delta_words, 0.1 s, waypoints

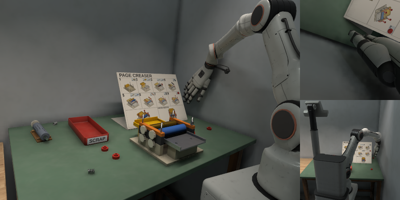R 385 162 1189, 51 58 63, -78 62 6, 42, tips 79 148 105, 38 204 137, 6 218 145, -25 206 138, -57 174 121. Base. Camera 335, 2 20 98, 100 -8 0

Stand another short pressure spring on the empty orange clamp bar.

R left 40 down 3 away 49 tipnear 1 ccw 3 tipleft 2t500501500i500500501m500500500r500500500l500500500 B500500500
